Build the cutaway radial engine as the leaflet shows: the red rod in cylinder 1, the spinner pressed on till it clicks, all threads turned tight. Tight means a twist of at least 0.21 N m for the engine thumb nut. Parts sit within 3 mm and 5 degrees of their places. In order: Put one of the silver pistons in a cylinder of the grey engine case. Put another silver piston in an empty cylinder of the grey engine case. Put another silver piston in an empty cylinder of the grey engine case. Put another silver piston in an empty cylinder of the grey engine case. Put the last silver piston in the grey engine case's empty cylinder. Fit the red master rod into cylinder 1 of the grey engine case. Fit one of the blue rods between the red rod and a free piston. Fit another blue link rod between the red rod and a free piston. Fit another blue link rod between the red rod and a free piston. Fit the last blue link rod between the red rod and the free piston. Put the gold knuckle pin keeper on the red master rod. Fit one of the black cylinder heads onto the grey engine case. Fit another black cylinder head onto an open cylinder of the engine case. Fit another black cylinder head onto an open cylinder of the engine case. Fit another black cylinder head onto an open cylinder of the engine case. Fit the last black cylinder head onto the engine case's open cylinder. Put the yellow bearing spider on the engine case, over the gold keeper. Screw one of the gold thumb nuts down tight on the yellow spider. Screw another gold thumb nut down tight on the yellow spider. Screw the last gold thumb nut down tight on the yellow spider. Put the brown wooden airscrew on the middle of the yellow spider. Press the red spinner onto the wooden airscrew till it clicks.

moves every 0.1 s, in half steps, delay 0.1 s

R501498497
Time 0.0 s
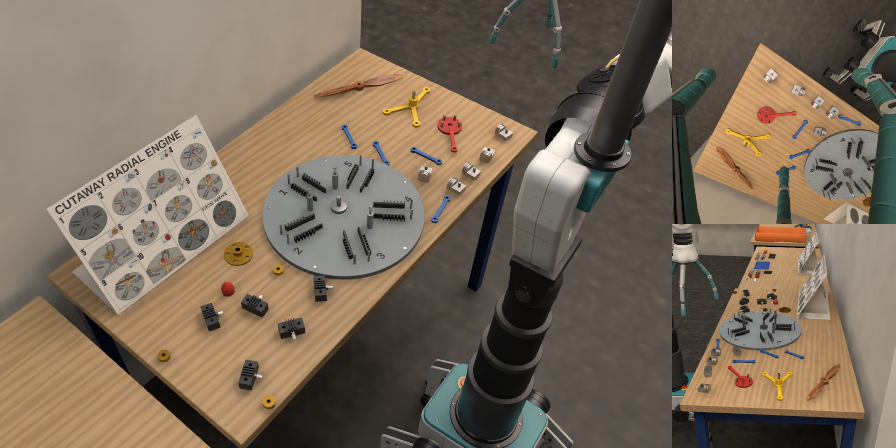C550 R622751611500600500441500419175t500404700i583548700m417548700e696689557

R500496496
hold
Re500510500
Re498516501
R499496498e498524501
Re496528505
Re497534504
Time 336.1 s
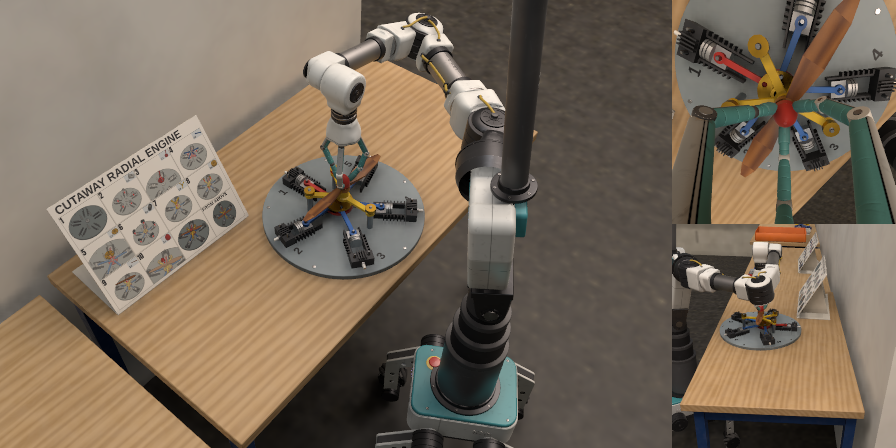C550 R503808545499600500577501437023t500484698i516509698m483510698e553751617

R502538498t500526490i466481484m534480484
hold
Ri464480483m535480484
R504526498t500528490i463480483m535479484
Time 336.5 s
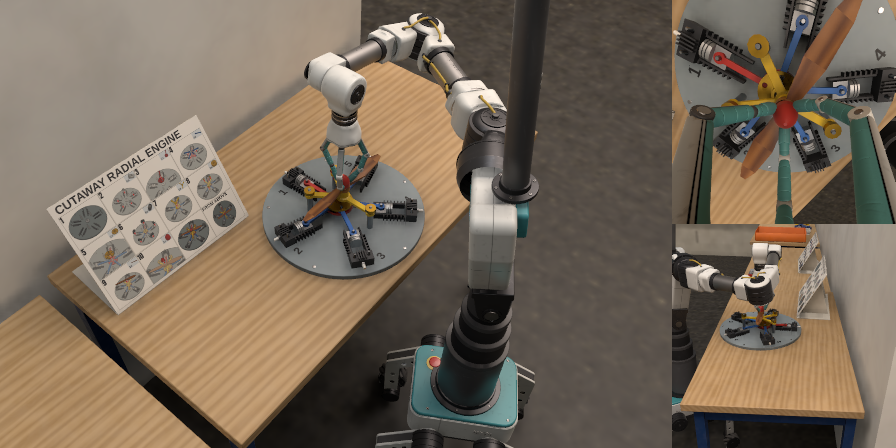C550 R503810545499600500577501437023t500484697i517509698m484509697e553752617

Rt500529489i462479482m536479483
Rt500530488i461479481m537479482
Rt500531488i460478480m538478481
R504520500t500532488i458477480m539477481
R504512500t500533487i457477479m540477480
R504504500t500534486i456476478m542476479e512494504
R504496498t500535485i455475476m543475477e508490502
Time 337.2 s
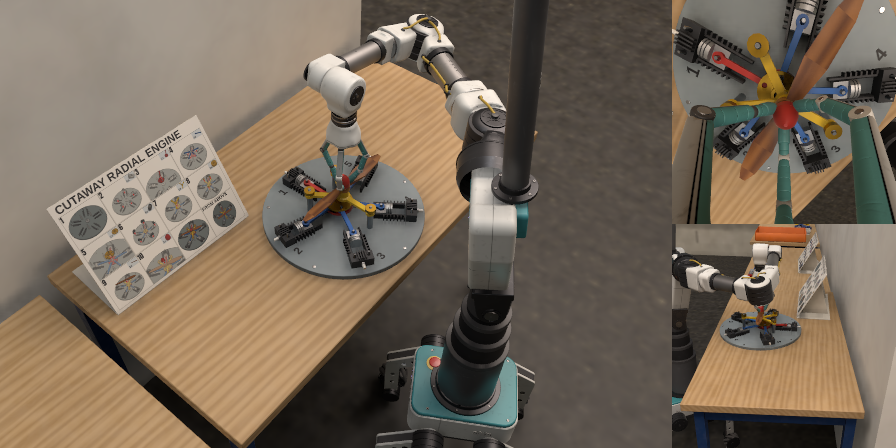C550 R503809545499600500577501437023t500484697i517509698m484509697e553752617

R506492498e508492502
Rt500536484i454474474m545474475
hold
hold
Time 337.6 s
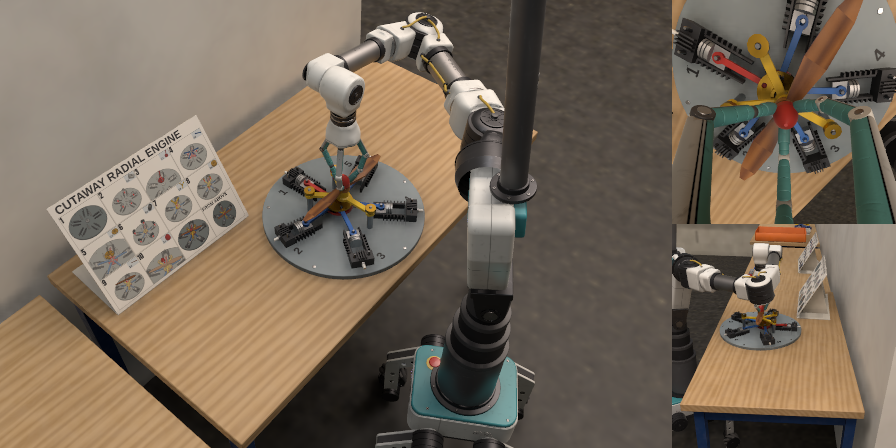C550 R503809545500600500577500437023t500484697i517509698m484510698e553751617

Rt500528489i464480483m535480483
Rt500510497i487493496m513493496
Rt500499500i501500500m500501500
Rt500499500i501501500m499500500
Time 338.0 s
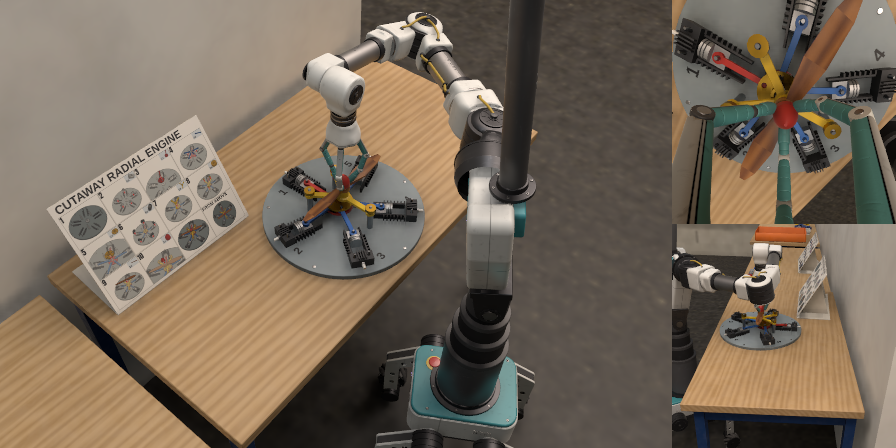C550 R503809545500600500577500437027t500481698i518509699m482510698e553751617

Rt500499500i501501500m499501500
Rt500499500i501501500m499501500
Rt500495500i505503500m496503500
Rt500492501i505504500m495504500
Rt500492501i504503500
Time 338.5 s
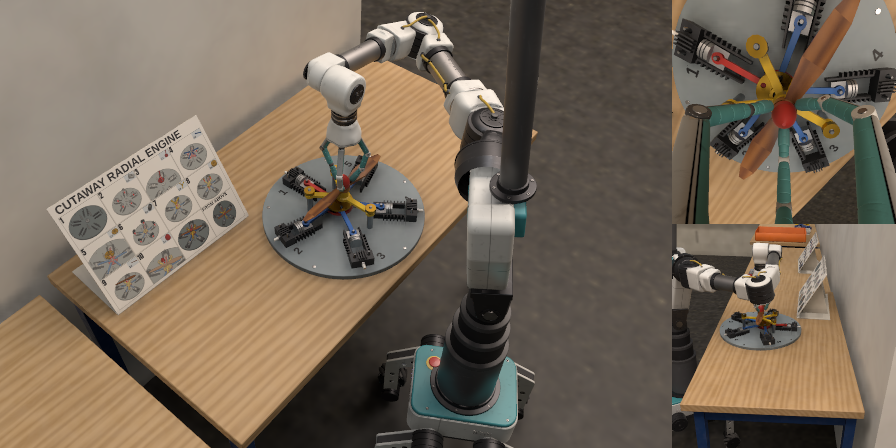C550 R504809545500600500577500437038t500475698i523513699m477513699e554751617

Ri502502501m498501501
Rt500499501
Rt500500501
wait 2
R502482498
R502466498t500497500i502501500m498501500
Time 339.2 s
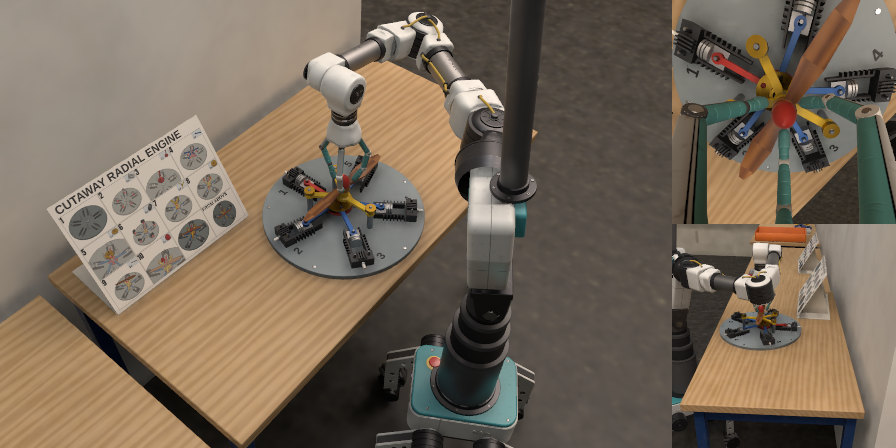C550 R504809545500600500577500437045t500471700i525515700m475514700e553751617

R500444498t500492500i507504500m493504500
R502430496t500487500i512507500m488507500
R500422496t500484500i515508500m485508500
R502418496t500483500i515509500m485509500
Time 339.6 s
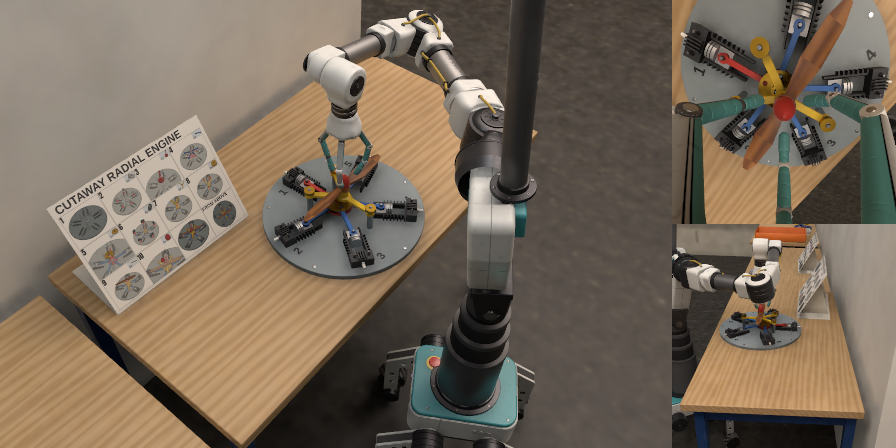C550 R504802546500600500577500437060t500463700i531518700m469518700e553749616

R502416498t500483500i515509500m485509500
R502418498i511506500m489506500
R504426498
R502438496
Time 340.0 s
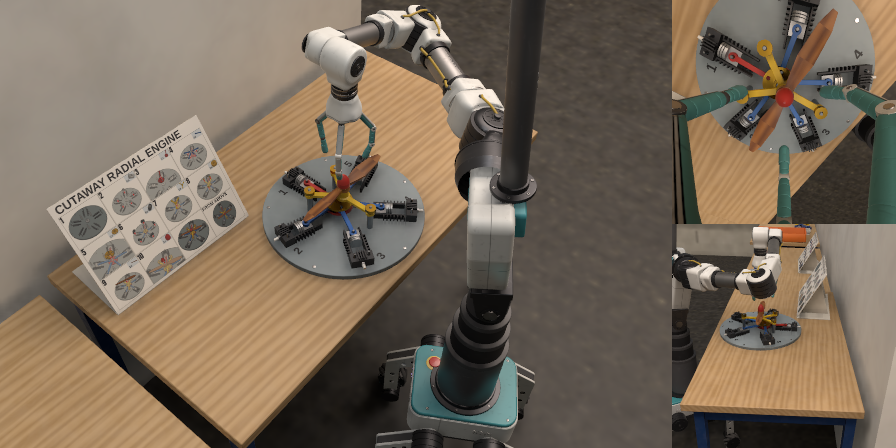C550 R504787546500600500577500437105t500441700i551529700m449529700e549743614

R502460496t500499500
R502478498
hold
R502496498
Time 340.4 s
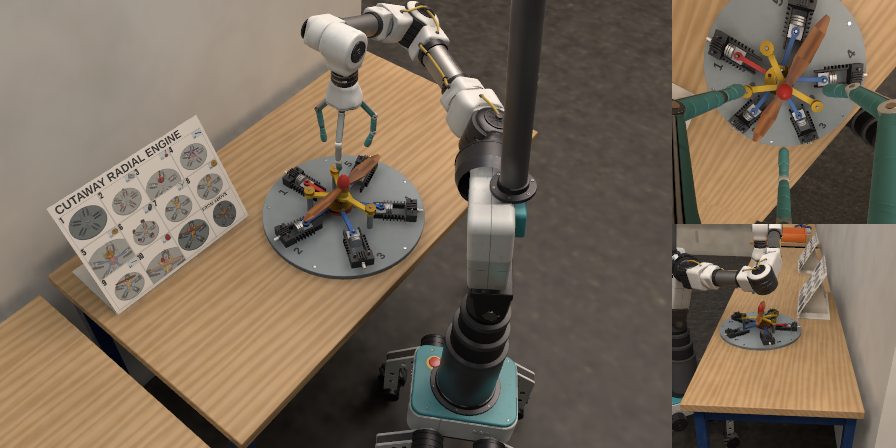C550 R504781545500600500577500437107t500440700i552530700m448530700e548742614

hold
hold
hold
hold
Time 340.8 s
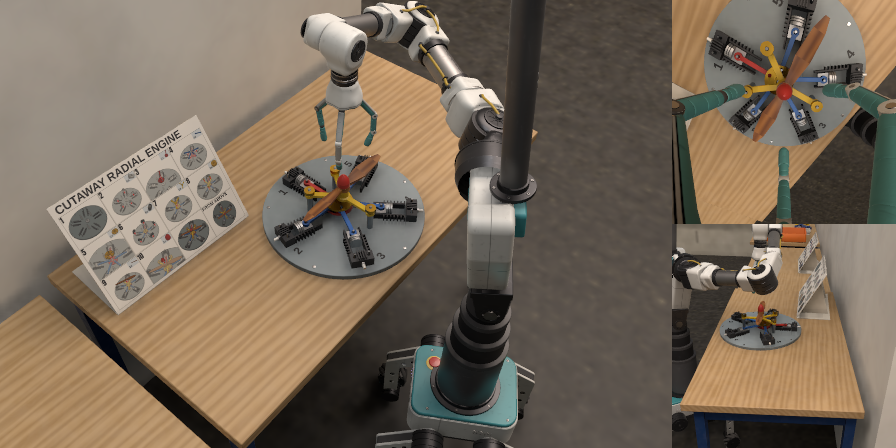C550 R504781546500600500577500437107t500440700i552530700m448530700e548742614

hold
hold
hold
hold
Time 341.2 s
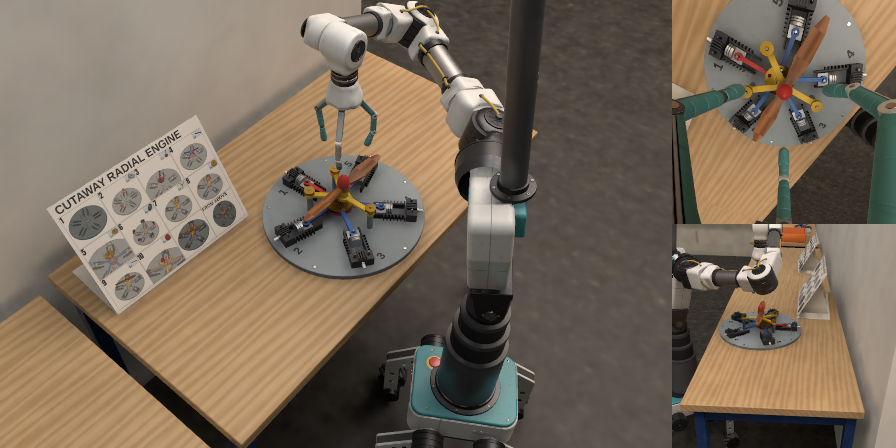C550 R504781546500600500577500437107t500440700i552530700m448530700e548742614

done
